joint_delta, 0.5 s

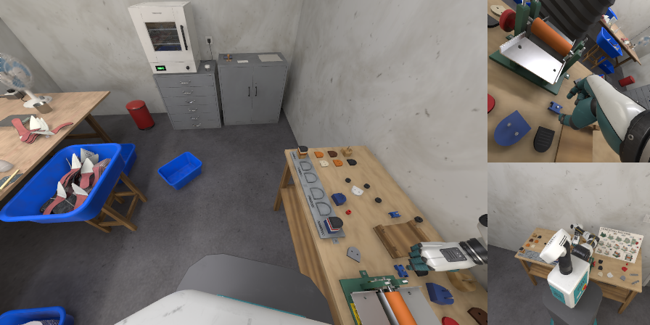R joints 6 59 67 91 -103 -119, 275 -547 79, 0 0 -100, -20 98 0, 23, tips 15 20 125, 15 73 125, 6 44 74, -10 40 66, -21 39 60. Torso joints 427. Base. Camera 69 8 727, 65 13 -75, 19 -98 -1

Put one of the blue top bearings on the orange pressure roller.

R530430418407507421501t500500500i500500500m500500500r500500499l500500500 B500500500
